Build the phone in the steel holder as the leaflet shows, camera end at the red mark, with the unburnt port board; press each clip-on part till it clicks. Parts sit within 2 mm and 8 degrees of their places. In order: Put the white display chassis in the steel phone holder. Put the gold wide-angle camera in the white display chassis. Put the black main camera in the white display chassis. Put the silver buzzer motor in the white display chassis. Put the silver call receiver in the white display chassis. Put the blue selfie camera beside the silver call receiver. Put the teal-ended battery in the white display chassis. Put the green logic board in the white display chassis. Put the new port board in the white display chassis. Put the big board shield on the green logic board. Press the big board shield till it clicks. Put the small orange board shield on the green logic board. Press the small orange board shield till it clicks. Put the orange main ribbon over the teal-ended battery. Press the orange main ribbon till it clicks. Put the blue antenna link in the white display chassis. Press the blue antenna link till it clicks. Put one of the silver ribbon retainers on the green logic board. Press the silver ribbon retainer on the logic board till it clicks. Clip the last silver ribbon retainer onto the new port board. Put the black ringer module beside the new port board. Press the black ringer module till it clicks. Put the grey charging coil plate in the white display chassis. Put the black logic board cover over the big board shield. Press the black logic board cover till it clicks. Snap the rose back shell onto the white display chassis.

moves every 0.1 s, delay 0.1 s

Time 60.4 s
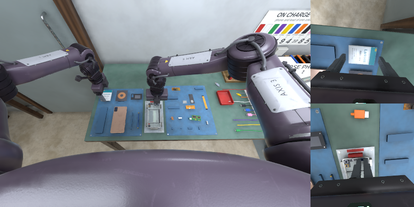C561 R504657338500600500600500501007e561549310 L424655356500600500499500600089e399553294 E500560

hold
R501500499500500500506
hold
hold
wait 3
R501497499
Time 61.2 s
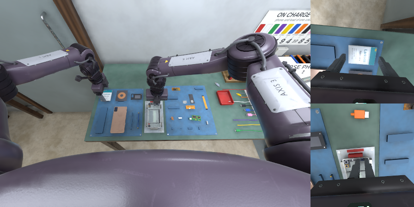C561 R504657338500600500600500501012e561549310 L424655356500600500499500600089e399553294 E500560

R501495499500500500488
R502495499
R503496498
R504498498
R503500499
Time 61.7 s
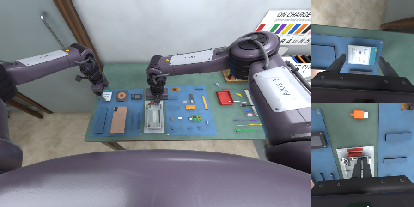C561 R504655338500600500600500501004e562548310 L424655356500600500499500600089e399553294 E500560

R502502499
R501502499
R501502499
R501503498
R501502497
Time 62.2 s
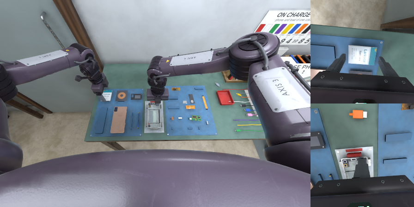C561 R505657338500600500600500501000e562548310 L424655356500600500499500600089e399553294 E500560

R501500496
R501501496
R501501496
R501500496
R501500497
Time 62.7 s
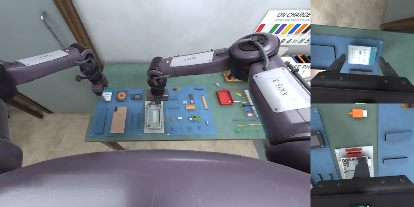C561 R504657337500600500600500501000e562549310 L424655356500600500499500600089e399553294 E500560

hold
hold
R501495498
R501490498500500500524
R501488499
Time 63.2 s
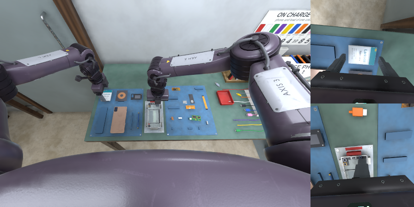C561 R505656336500600500600500501000e562548310 L424655356500600500499500600089e399553294 E500560

R501490499
R501494499
hold
hold
hold
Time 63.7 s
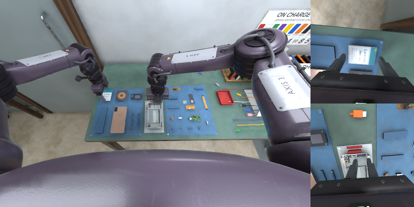C561 R505652337500600500600500501024e563546310 L424655356500600500499500600089e399553294 E500560

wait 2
L501502498
L501505498
L501507498
L502506499
L502504499
